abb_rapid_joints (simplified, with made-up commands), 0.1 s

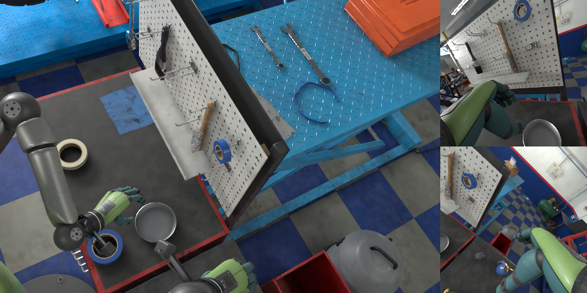R joints 159 60 -109 90 -80 104 -143, 427 -384 544, 0 0 -100, 98 -21 0, 96, tips 15 -12 123, 21 106 124, 4 106 125, -13 107 122, -28 104 102. L joints 113 6 -102 122 -133 99 -41, 466 -83 242, 47 -23 -85, -87 -30 -40, 42, tips 15 -18 124, 21 -75 125, 4 -75 125, -13 -77 122, -28 -78 109. Camera 225 -374 1401, 44 21 -88, 69 -70 18
T_ROB_R: MoveAbsJ [159.4,59.6,-108.7,89.6,-80.1,103.6,-142.8], v10, fine, tool0;
T_ROB_R: g_MoveTo 96.0;
T_ROB_R: Set_thumb [15.0,-12.0,123.1];
T_ROB_R: Set_index [21.1,105.6,124.2];
T_ROB_R: Set_middle [4.0,106.3,125.3];
T_ROB_R: Set_ring [-12.5,106.7,121.6];
T_ROB_R: Set_little [-28.1,104.4,102.2];
T_ROB_L: MoveAbsJ [113.0,6.0,-102.2,122.1,-133.0,98.7,-40.9], v10, fine, tool0;
T_ROB_L: g_MoveTo 42.1;
T_ROB_L: Set_thumb [14.8,-18.2,124.4];
T_ROB_L: Set_index [21.3,-75.2,125.3];
T_ROB_L: Set_middle [4.0,-75.4,125.4];
T_ROB_L: Set_ring [-12.7,-76.6,121.6];
T_ROB_L: Set_little [-27.5,-78.4,109.1];

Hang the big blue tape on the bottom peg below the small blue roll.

T_ROB_L: MoveAbsJ [110.4,6.9,-103.1,122.6,-128.5,95.7,-45.4], v300, fine, tool0;
T_ROB_L: g_MoveTo 43.0;
T_ROB_L: Set_thumb [14.9,-17.5,124.8];
T_ROB_L: Set_index [21.3,-74.6,125.5];
T_ROB_L: Set_middle [4.0,-75.4,125.5];
T_ROB_L: Set_ring [-12.7,-76.4,121.6];
T_ROB_L: Set_little [-27.6,-78.0,109.1];
